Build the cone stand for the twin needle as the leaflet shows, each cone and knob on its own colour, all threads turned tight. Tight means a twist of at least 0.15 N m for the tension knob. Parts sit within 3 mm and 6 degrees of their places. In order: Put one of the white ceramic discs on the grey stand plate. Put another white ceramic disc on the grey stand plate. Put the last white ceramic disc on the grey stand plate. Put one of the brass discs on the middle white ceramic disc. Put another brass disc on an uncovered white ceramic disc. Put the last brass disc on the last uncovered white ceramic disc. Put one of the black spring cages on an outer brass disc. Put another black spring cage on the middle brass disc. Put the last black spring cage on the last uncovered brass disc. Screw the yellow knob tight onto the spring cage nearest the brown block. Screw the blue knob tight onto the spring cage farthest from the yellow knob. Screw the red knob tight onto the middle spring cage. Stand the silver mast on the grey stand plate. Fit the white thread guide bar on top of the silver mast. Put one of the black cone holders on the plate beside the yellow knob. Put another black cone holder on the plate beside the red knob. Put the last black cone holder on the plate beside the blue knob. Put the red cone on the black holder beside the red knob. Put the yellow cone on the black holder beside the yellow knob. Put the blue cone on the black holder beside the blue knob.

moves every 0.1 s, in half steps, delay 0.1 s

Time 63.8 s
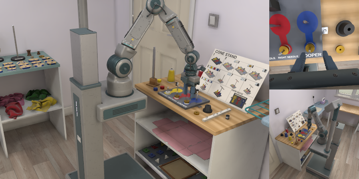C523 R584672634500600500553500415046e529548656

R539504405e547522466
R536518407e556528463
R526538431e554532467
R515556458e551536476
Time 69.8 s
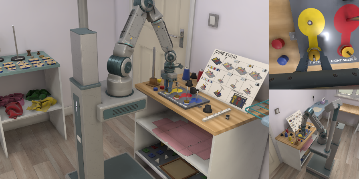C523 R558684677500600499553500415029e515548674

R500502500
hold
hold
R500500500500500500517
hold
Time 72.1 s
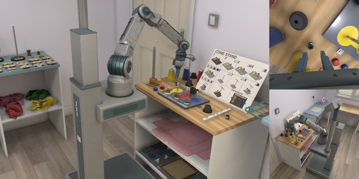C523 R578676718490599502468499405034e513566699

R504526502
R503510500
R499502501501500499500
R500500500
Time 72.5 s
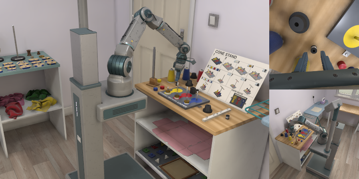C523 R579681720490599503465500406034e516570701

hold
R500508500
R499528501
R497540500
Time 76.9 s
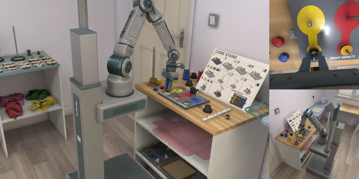C523 R558682677491599495553500415018e515550679

hold
R500502500500500500516
hold
hold
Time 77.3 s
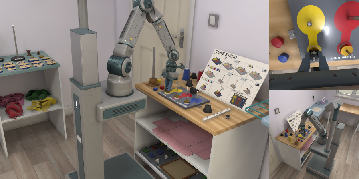C523 R558683677491599494553500415033e515550679

hold
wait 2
R503472500
R510446502
R537430509501500499500
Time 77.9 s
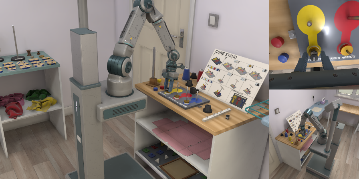C523 R558681677491599494553500415034e514550678

R568434516502500496500
R598450525503500494500
R610468528503500494500e538528519
R617488529503500494500e553542529
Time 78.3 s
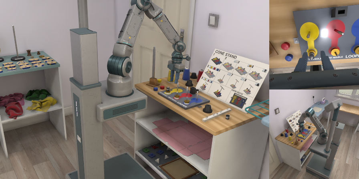C523 R570668680494600496553500415034e512547675

R620500530504500493500e560548528
R618510525504500493500
R614522521504500493500
R594542515
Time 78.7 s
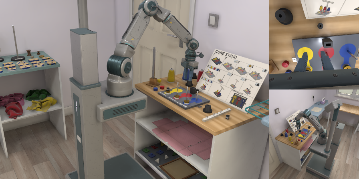C523 R593667685497600498553500415034e524556680

R569560511503500497500
R538562505
R517552503
R503530500
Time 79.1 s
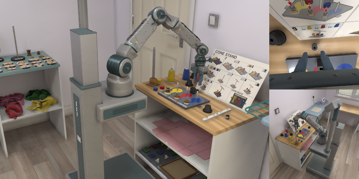C523 R608677688499600499553500415034e536568683

R500512500500500497500
hold
hold
hold
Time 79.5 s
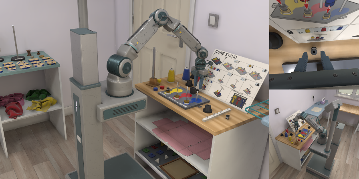C523 R608681688500600500554500416034e538570683

R500520500
R499536501
R500544500
R500536500
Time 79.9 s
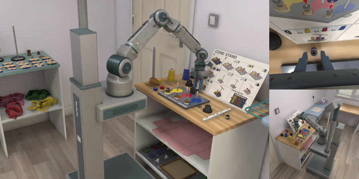C523 R608685688500600500554500416034e539571684

R499524499
R500512500
hold
hold
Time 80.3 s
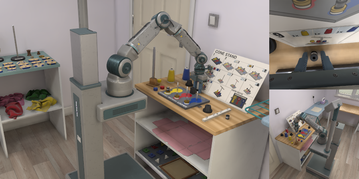C523 R608690688500600500554500416034e541574685

R499500501500500500466
hold
hold
hold
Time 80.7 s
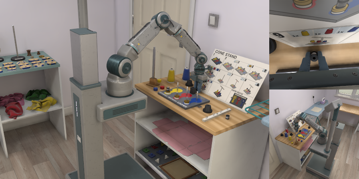C523 R608690688500600500554500416018e541574685

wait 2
R499474499e489488500
R497444497e477470497
R487412490e462448486
R474404478e452436476
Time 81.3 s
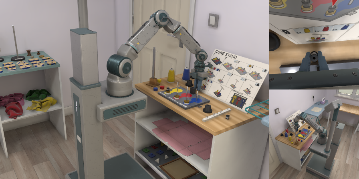C523 R608683688500600500554500416018e539571684

R449420458e443428466
R423444443e440428460
R408464433e439430456
R404472431e437436452
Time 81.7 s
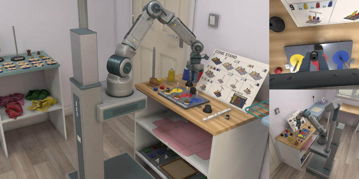C523 R596668679501600500553500415018e528557678

R403480427e440442449
R407490426e446450446
R418508432e466466455
R435528443e488484470
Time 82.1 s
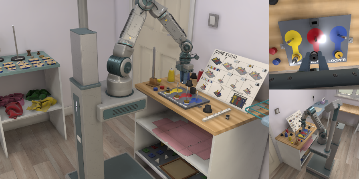C523 R578665665501600500553500415018e516545668

R460542464e510500490
R481544483e525512503
R494530494e521512508
Re508506503
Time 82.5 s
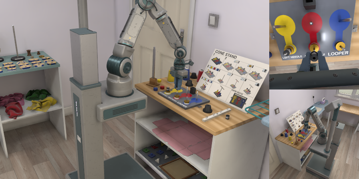C523 R570673658500600499553499415018e516544664

hold
hold
R500500500
R500502500
R500506500
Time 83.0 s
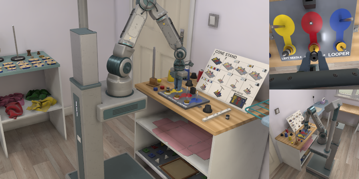C523 R570674658500600499553499415018e517544665

R501510499
R501512499
R500516500
R500522500
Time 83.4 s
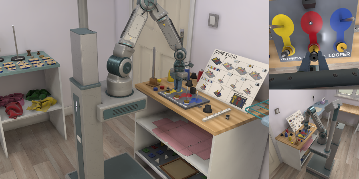C523 R570675658500600499553499415018e519545665

R500526500
R500528500
R500524500
R500518500
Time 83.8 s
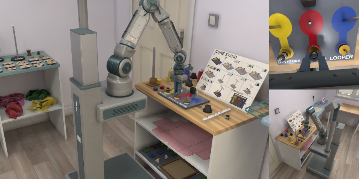C523 R570680658500600499553499415018e522548666

R500510500
hold
hold
R500500500501500501515
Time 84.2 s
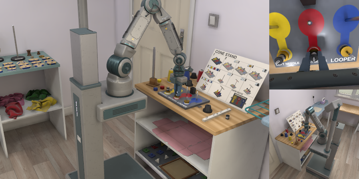C523 R570683658500600499553499415018e524549666

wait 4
R500500500
hold
hold
R500476500
R504452496
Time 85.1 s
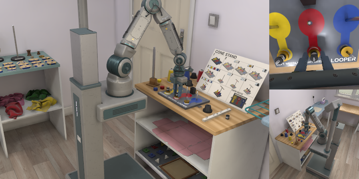C523 R570683658500600500553500415033e525549666

R525438477
R549446453e496490482
R571466432e527506482
R578486425e550520483
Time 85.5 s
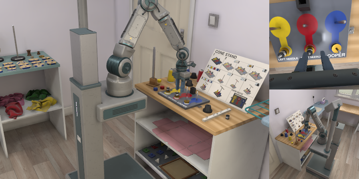C523 R575672654500600500553500415033e520545663

R581498420e564528477
R584502420e566532476
R584502420e566534473
R582504421e564538469
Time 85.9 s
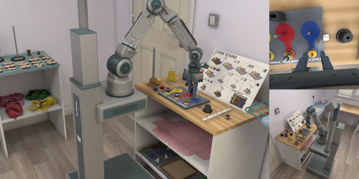C523 R591670638499600500553500415033e532550659

R581502420e563540467
R581502420e563544465
R582502421e560546462
R582504421e560550456
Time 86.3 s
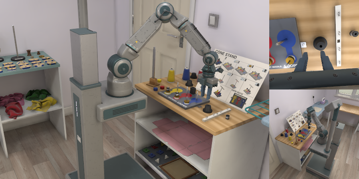C523 R607671622499600500554500416033e545558652

R581506420e559554452
R580510421e558560450
R571524432500500497500e552562453
R556536446e545560460
